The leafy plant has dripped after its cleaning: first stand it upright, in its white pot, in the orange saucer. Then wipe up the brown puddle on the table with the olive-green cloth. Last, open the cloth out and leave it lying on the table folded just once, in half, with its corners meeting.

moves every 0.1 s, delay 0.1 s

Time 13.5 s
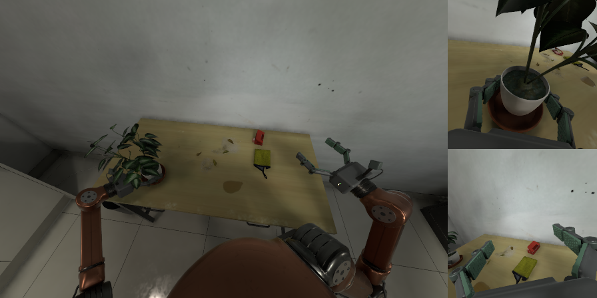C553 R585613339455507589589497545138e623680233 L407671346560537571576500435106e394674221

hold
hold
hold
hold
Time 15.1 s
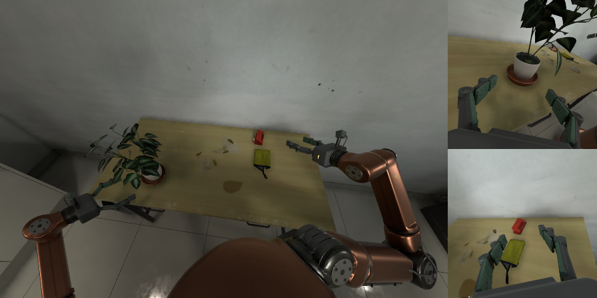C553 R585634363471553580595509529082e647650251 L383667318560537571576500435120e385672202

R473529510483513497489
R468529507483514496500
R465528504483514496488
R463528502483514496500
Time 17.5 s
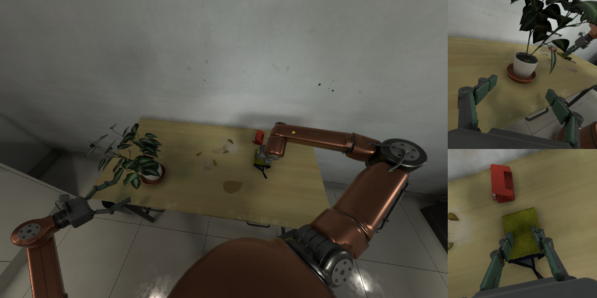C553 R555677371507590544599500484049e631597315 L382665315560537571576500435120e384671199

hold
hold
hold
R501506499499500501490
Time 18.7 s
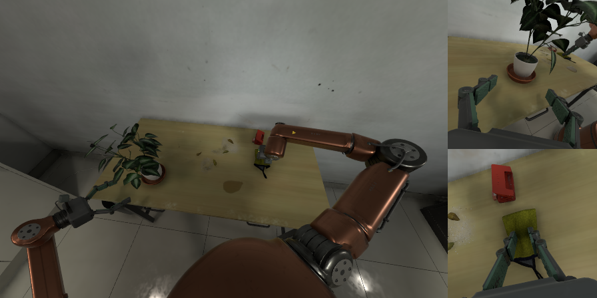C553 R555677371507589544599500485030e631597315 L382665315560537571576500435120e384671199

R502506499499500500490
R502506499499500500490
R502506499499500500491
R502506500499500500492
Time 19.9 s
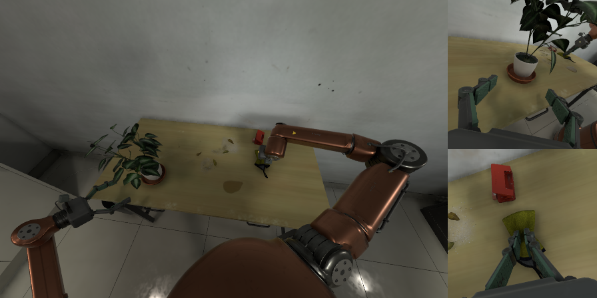C553 R555677371506590544599501485011e631598315 L382665315560537571576500435120e384671199

hold
R499499498499496500500
R496492496499491500500
R492483494500485500500
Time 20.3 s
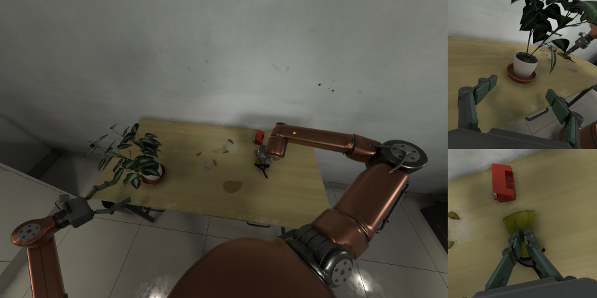C553 R555677370505590544599500487011e632598314 L382665315560537571576500435120e384671199

R488477492500480500500
R484479490500478500500
R481486488500477500500e505505493
R478492487500478500500
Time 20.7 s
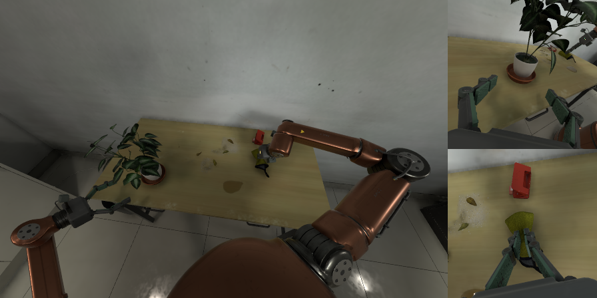C553 R550670367495590543599500511011e635603310 L382665315560537571576500435120e384671199

R476496486500478500500
R475499485500478500500
R475500485500477500500
R475500485500477501500
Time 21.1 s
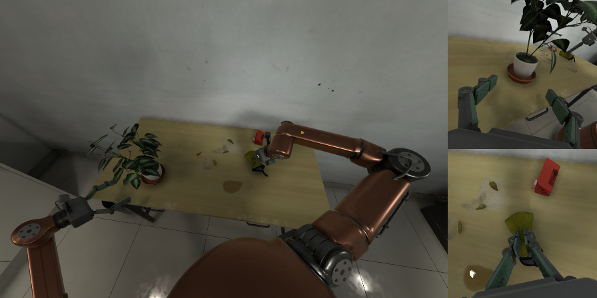C553 R542669362484590541593499537011e635603310 L381665315560537571576500435120e384671199

R475500485500477501500
R476500485500477501500
R476500485500477500500
R475499484500478500500
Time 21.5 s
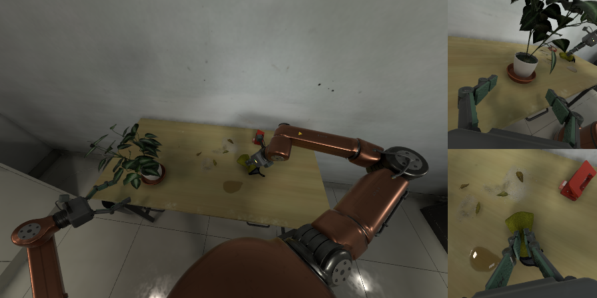C553 R533669357473590535579500561011e634602311 L381665315560537571576500435120e384671199

R475500484500478500500
R475500485500478501500
R476500485499477501500
R476500485499477501500
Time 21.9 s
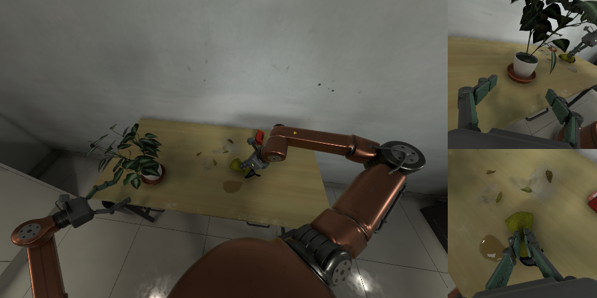C553 R524669351465590527560499580011e632599314 L381665315560537571576500435120e384671199

R476500484500477500500
R475500485500478500500
R476500485500478500500
R477502486500478500500
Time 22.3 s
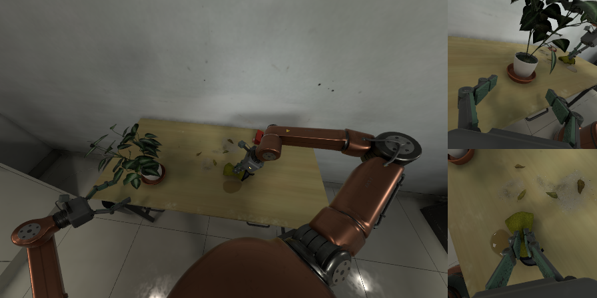C553 R515669346459590516535500593011e626593319 L381665315560537571576500435120e384671199

R479506487500477501500
R481514491500477501500
R485522493500479501500e472479513
R490522489500484500500e478486511
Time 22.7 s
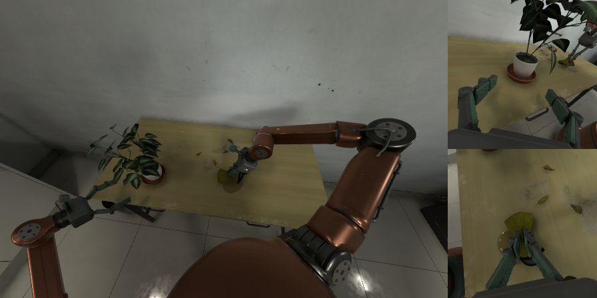C553 R507672342457590504508500600010e618584323 L381665315560537571576500435120e384671199

R495517479500489500500
R498508470
R501504464
R502503461
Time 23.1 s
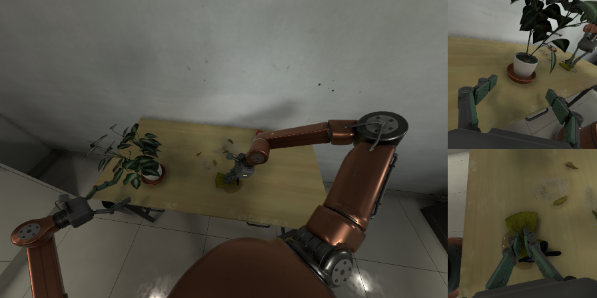C553 R505677334456590499496499600010e612580326 L381665315560537571576500435120e384671199

R504503460499499500500
R508503462
R513503467
R519503476
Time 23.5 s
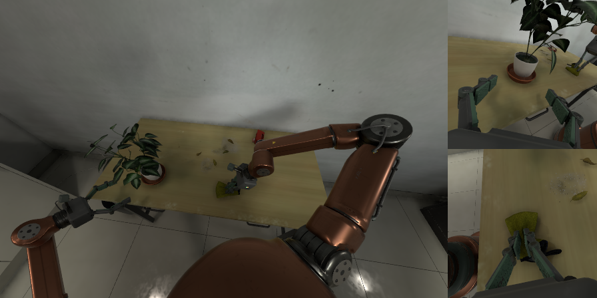C553 R506677321455589499496499600010e614582325 L382665315560537571576500435120e384671199

R521503484
R516503491
hold
R504503498
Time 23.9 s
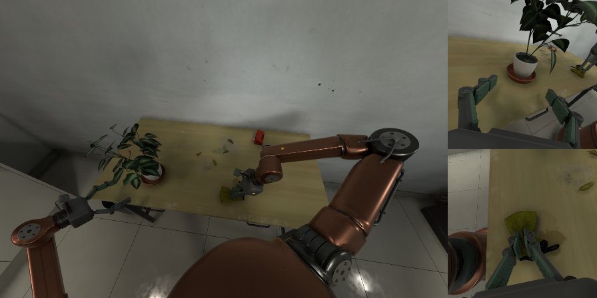C553 R512677316455589499496499600010e624591320 L381665315560537571576500435120e384671199

hold
hold
hold
hold
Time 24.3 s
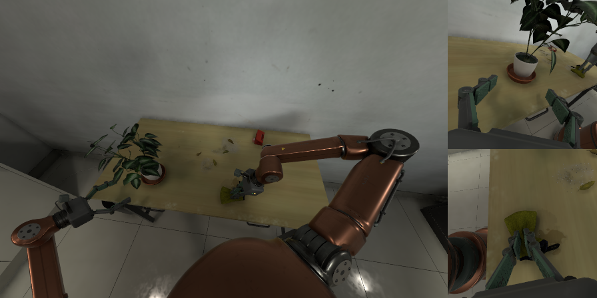C553 R512677316455589499496499600010e624592320 L382665315560537571576500435120e384671199

hold
R510503503e509508493 L506495491499500501495
R517503507 L512491480498499503484
R521503514 L521485466496498505500
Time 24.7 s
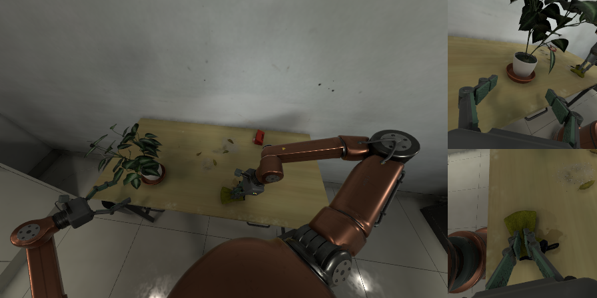C553 R514677316455589498495499600010e626592319 L383665314560538570576500435117e384671198

R519502521 L527481458495498506480
R512503530 L530479452494498506500e495494455
R505502535 L532478451494498506485e495491456
R501502538 L535477452493498507500e494487460
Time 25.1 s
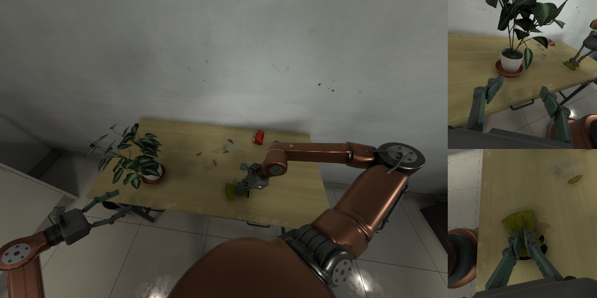C553 R519677324455589497495501600010e632600314 L392658299554547570578502438092e382670184

R500502538 L539478456492498507479
R500500538 L546478464492499507500
R502497534 L552479473491499506491
R507486521 L557481486491502502500
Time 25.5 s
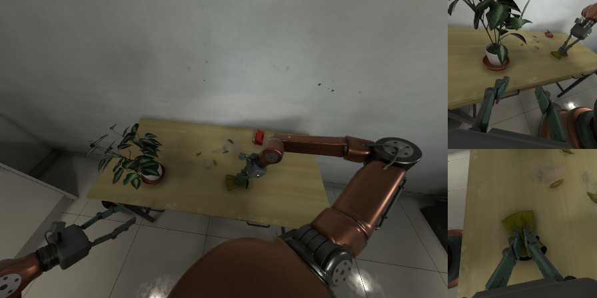C553 R518677337456590497495501600010e629597317 L407650284547558567580504441068e379664170

R515477505 L559484498490503498495
R529477488 L560487510491505495500
R543485478e536546455 L560489519491505495496e492489561
R552494473 L559491525492505495500e497491568
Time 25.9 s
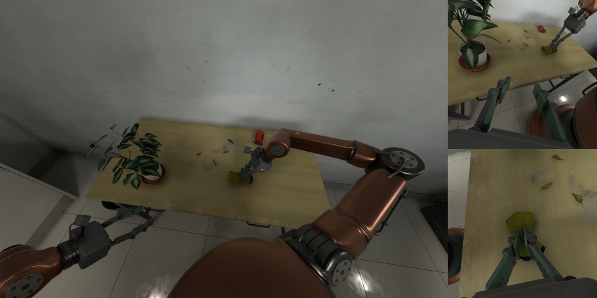C553 R525670338456590499496499600010e634604312 L428645284550564558578496438059e374656178

R553500473 L558491528492504496497e501491571
R541509476 L556492528492504496500
R526517482 L556492529492503496496
R509522489 L556493529493503496500
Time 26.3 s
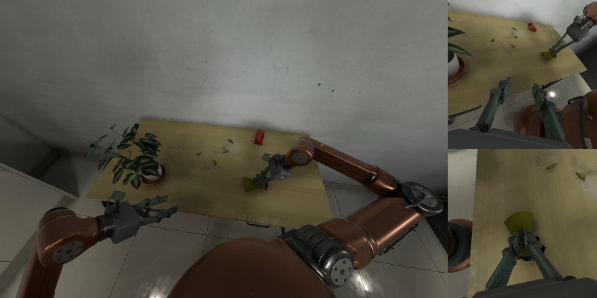C553 R542671329455589499496499600010e647620290 L449642294556567548575485435053e373653203

R499521495 L553493527493503496500
R495513498 L537495518
hold
hold
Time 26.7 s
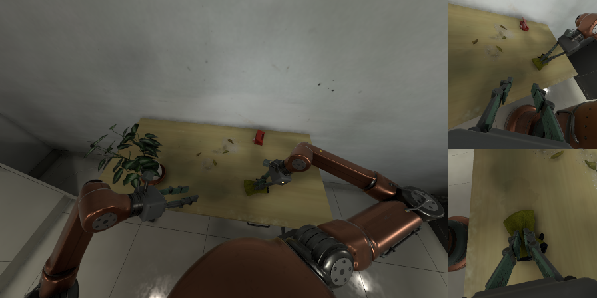C553 R542677327456590498496500600010e648623287 L466640302560569541572477434050e379648225

hold
R499503500
L500500500
hold
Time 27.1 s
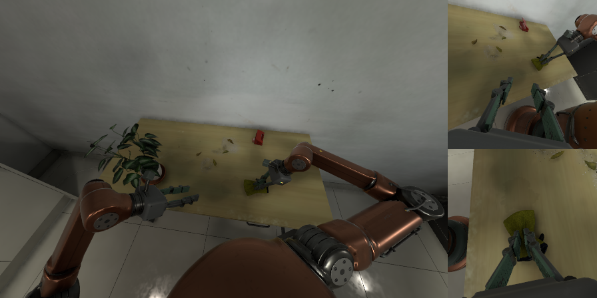C553 R542677327456590498496500600010e648623287 L466640303560568542572477434050e379648226

R501498500
R505489500
R510477500
R515464500 L500499500
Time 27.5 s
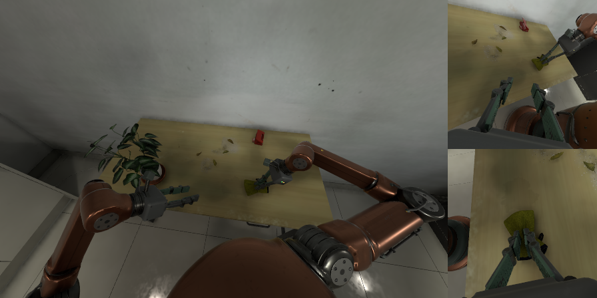C553 R543675327456590498496500600010e648623287 L466640302560568542572477434050e379648225

R522458500
R528459501
R535465501
R539472501e505503477
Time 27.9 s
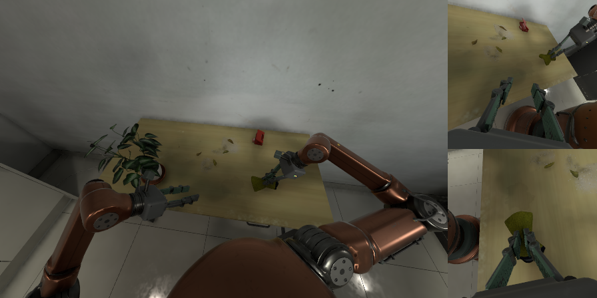C553 R552660328455590499496500600010e650624282 L466640303560568542572477434050e379648226

R529487500
R507507500
R486524499
R476531499
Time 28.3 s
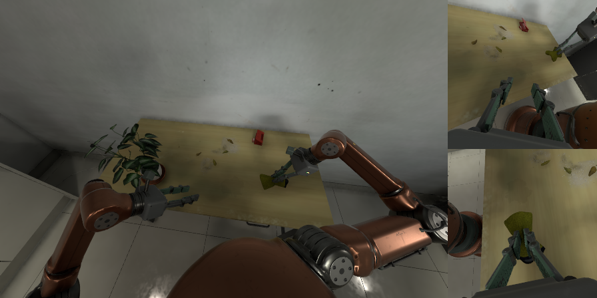C553 R559658328456590498496500600010e651626275 L466640303560568542572477434050e379648226

R474531499
R475529498
R475527499e497496516
R476523499 Le501503502
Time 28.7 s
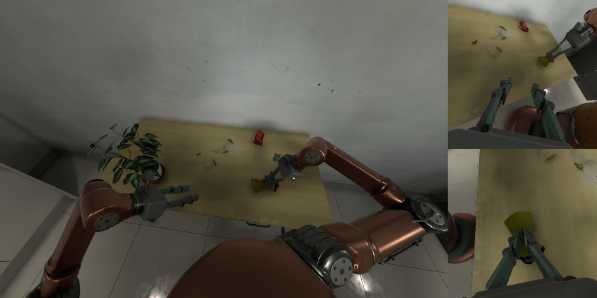C553 R550669328456590498496500600010e650626280 L466640303560568542572477434050e379648226

R478520499
R480517499
R485512499500500500500
hold
